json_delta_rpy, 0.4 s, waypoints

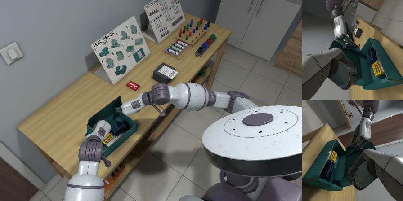R 705 -91 941, 64 0 -77, 24 95 20, 0, tips 22 39 152, 34 55 152, 7 59 154. L 709 86 941, 64 0 -77, -23 95 -19, 0, tips 21 -38 152, 33 -54 152, 6 -59 153. Base. Camera 141 341 1920, 40 -47 -79, -74 -67 2

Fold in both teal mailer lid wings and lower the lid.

{"right": {"position": {"x": -20.8, "y": 1.6, "z": -24.1}, "rotation": {"roll": -0.2, "pitch": -15.9, "yaw": 0.3}, "thumb": {"thumb_x": 3.3, "thumb_y": 21.0, "thumb_z": -6.4}, "index": {"index_x": -5.0, "index_y": -10.1, "index_z": -4.9}, "middle": {"middle_x": 0.2, "middle_y": -6.2, "middle_z": -3.4}}, "left": {"position": {"x": -20.5, "y": -0.2, "z": -25.3}, "rotation": {"roll": -0.3, "pitch": -16.4, "yaw": 0.1}, "thumb": {"thumb_x": 2.8, "thumb_y": -21.3, "thumb_z": -6.4}, "index": {"index_x": -5.2, "index_y": 9.4, "index_z": -4.9}, "middle": {"middle_x": 1.1, "middle_y": 5.6, "middle_z": -2.2}}, "base": {"forward": 0.1, "left": 0.0, "turn_left": 0.0}}
